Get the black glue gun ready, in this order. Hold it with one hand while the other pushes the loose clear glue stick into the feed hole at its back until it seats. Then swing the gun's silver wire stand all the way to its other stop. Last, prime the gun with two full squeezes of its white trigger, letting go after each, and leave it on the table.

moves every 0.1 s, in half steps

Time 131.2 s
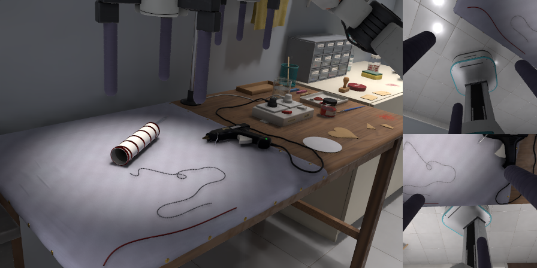C522 R530542501500600500503500600116e616525510 L490541385500600500504500600116e570476327

R503498499500500500486 L504498497
R491512509502498501500
R471536526503496504500
R456554538502496505474
R448562545502496505500
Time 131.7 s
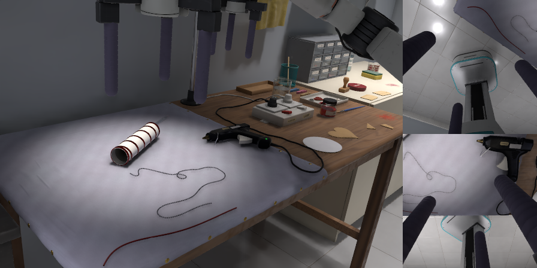C522 R523551508498600501501499600088e613529510 L490541385500600500503500600116e570476327

R446564549502494505485 L501498498
R445564546504494506500
R445564546504494509485
R444566548504494509500
R443566550504494506485
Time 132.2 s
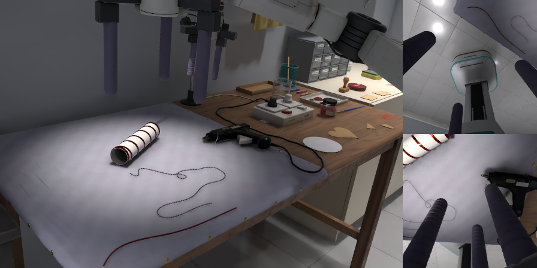C522 R507570522494600503495497600053e607531510 L490541385500600500503500600116e570476327

R443564550504494506500
R444564548504494509495
R444564548504494509500
R444564548504494509500
R444564548503496508500
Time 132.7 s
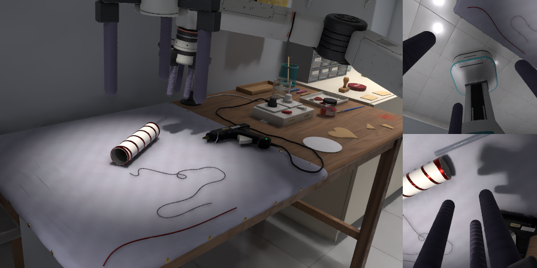C522 R491589535489599505490494599040e595532506 L490541385500600500503500600116e570475327

R444564548503496508500
R445560546505494507500
R452554541505494507500
R472532524
hold
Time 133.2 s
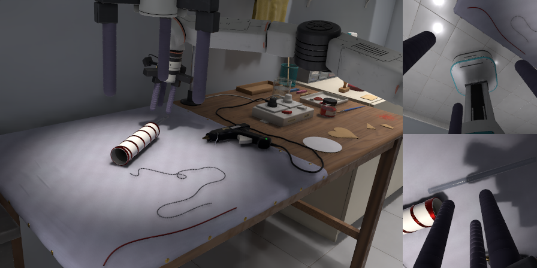C522 R479603546485599506486492599040e579537500 L490542385500600500503500600116e570475327

R501492498
hold
R499502497
R487528495500498500500
R473552491
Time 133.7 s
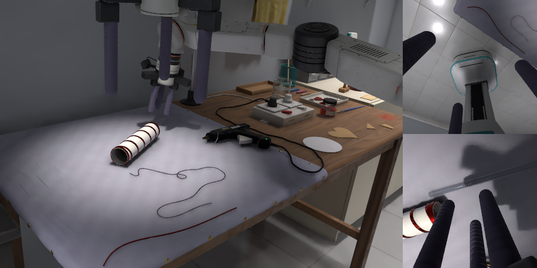C522 R477607545484599506486492599040e577538499 L490541385500600500503500600116e570475327

R473566491
R482566495500498500500
R492546498
R499522497502500501500
R504506497502500501497
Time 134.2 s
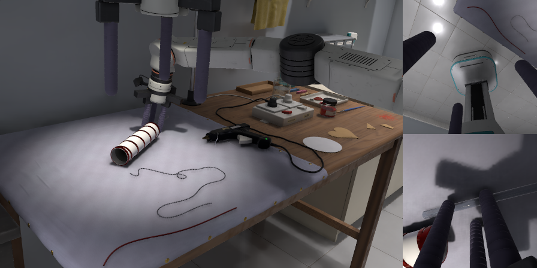C522 R473620545485599506485492599040e569545494 L490541385500600500504500600116e570475327

R503506499
hold
hold
hold
hold
R501504498502500501490
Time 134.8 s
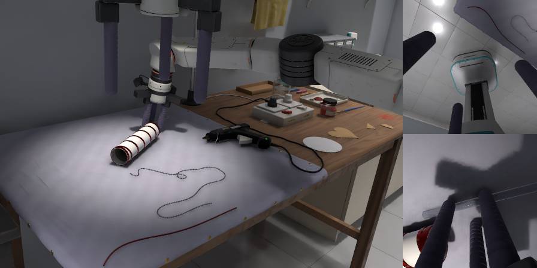C522 R473620545485599506485492599038e568546493 L490541385500600500503500600116e570476327

R501502498502500501490
R502500501499500502485
hold
hold
hold
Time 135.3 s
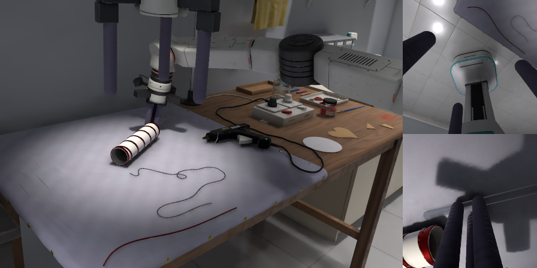C522 R472620545484599505485492599016e568546493 L490541385500600500503500600116e570476327

hold
hold
R509500500501506498500
R513500502501514498500
R518500505500520500500
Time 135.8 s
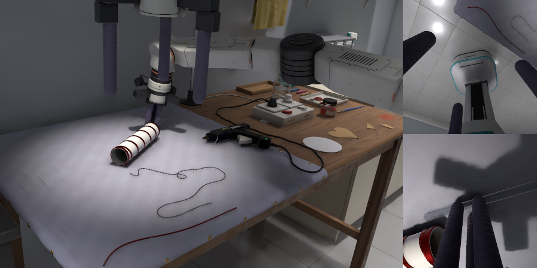C522 R473620545485599507491492599016e569545494 L490541385500600500503500600116e570476327

R525500508500526500500
R527500509501530498500
R525502508501530498500
R523504503501530498500
R525504499501532498500
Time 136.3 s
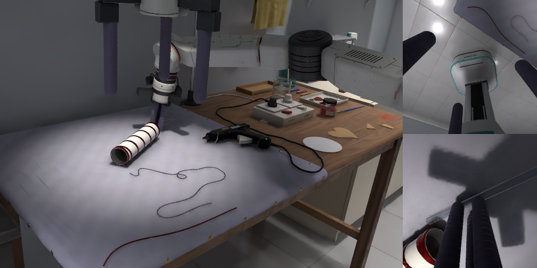C522 R477619546486598511518492598015e574543498 L490541385500600500503500600116e570476327

R524506497501532498500
R521506493499530497500
R519508494499526497500
R513510496499516497500
hold
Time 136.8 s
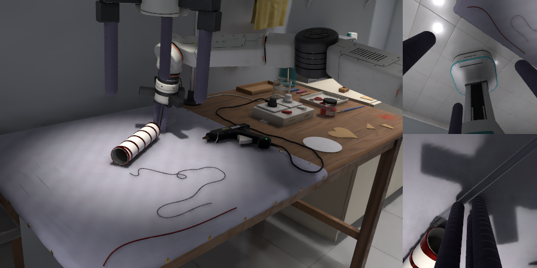C522 R480618544489598513538492592015e578542500 L490541385500600500504500600116e570476327

R508510502
R508510502499502497500
hold
hold
R501498498500500500500
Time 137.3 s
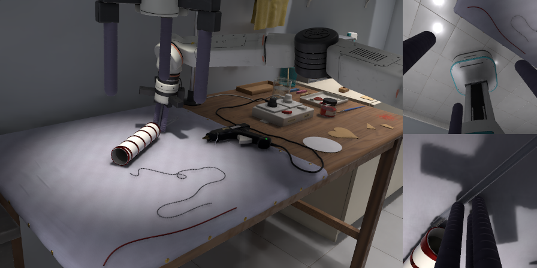C522 R480618544489598514538492592014e578542500 L490541385500600500503500600116e570476327

hold
hold
hold
hold
hold
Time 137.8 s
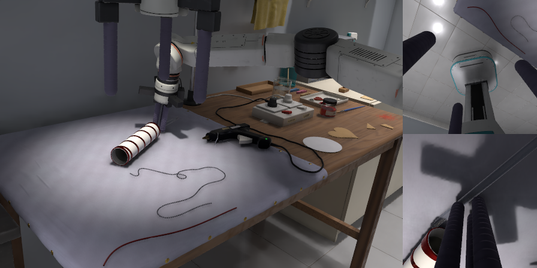C522 R480618544488598514538492592014e578542500 L490541385500600500503500600116e570476327

hold
R504490497
R504482497498498499509
R500484496497488496500
R497490492496478494518
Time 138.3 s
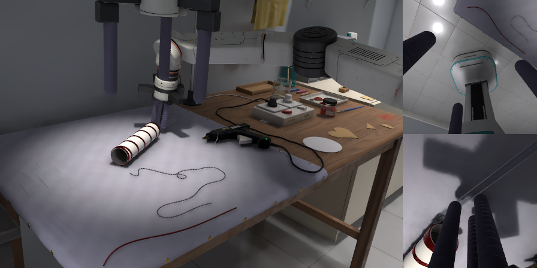C522 R479616544490599511532493594030e577541499 L490541385500600500503500600116e570475327

R498494490495474493500
R497494492495472493506
R497496492495472493500
R497496492495474493500
R498494495495474493500
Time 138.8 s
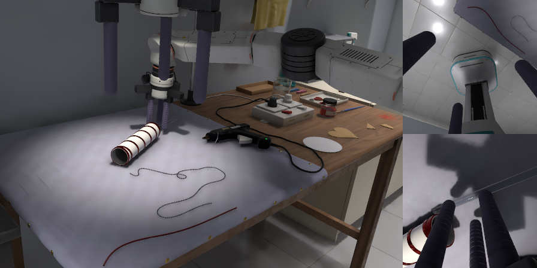C522 R478616542494600504508496600038e569542494 L490541385500600500503500600116e570475327

R499494493495474493500
R501496494498484495500
hold
hold
hold
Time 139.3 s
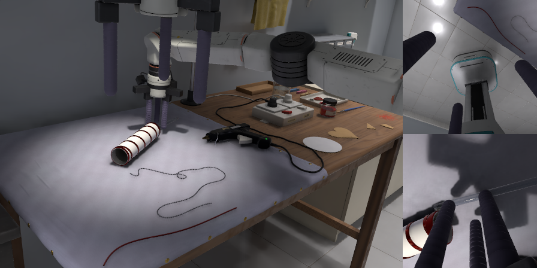C522 R477616542498600501496498600038e562544488 L490541385500600500503500600116e570475327

hold
hold
R503508495
R503520495
R504524497
R504518497
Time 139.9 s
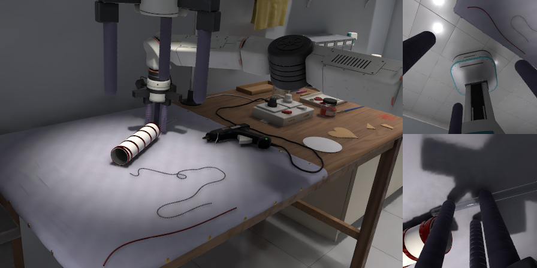C522 R477620542498600502496498600038e561547487 L490541385500600500503500600116e570475327

R503508495
R504504496500500500500
hold
R504504496500500500490
R504504496500500500490
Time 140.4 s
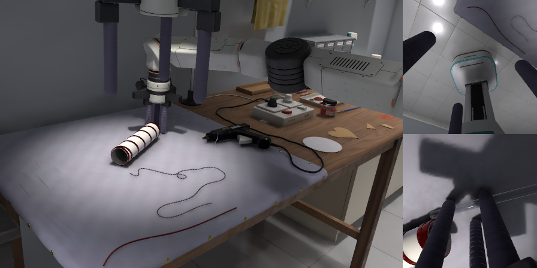C522 R477620542498600501496499600038e559548485 L490541385500600500503500600116e570476327

R504504496500500500490
hold
R501504494502500501471
hold
hold
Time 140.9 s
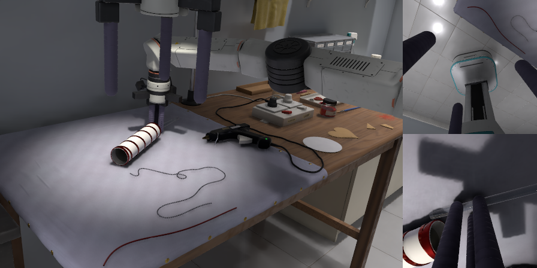C522 R477620542498600501496498600017e559548485 L490541385500600500503500600116e570476327

hold
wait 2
R504498500
R506494505
R511490510
R517486511
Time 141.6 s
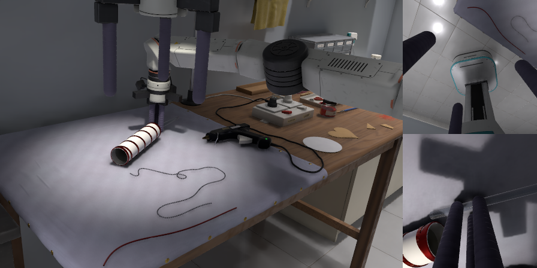C522 R477620544498600501496498600017e558549484 L490542385500600500503500600116e570476327

R525486508
R530488502500502500500
R537492494498512499500
R538496488496520498500
R536496487496524498500
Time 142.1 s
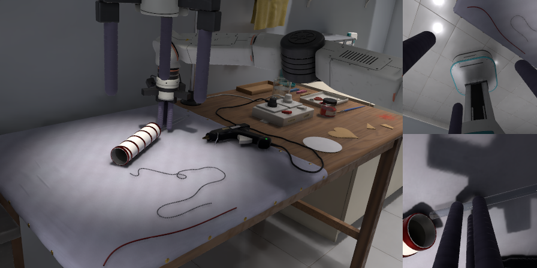C522 R484618545499600501505499600017e571543495 L490541385500600500503500600116e570475327

R533498488497522496500
R522506491499514497500
R509510496
R504508497
hold
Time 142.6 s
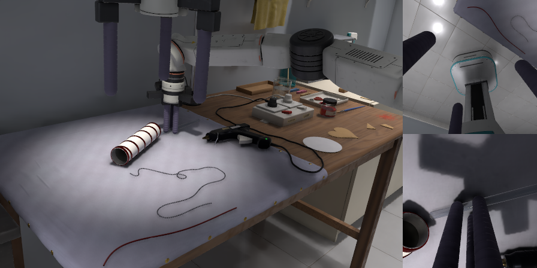C522 R489620543500600500516500599017e576543498 L490541385500600500503500600116e570475327

hold
R504500497500500500521
hold
hold
hold
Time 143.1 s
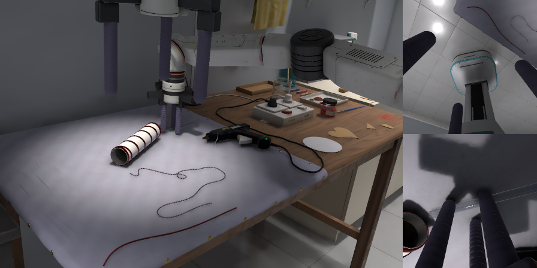C522 R489620543500600500516500599037e576543499 L490541385500600500503500600116e570475327

hold
hold
R516494513
R538488540
R553486556
R554490557
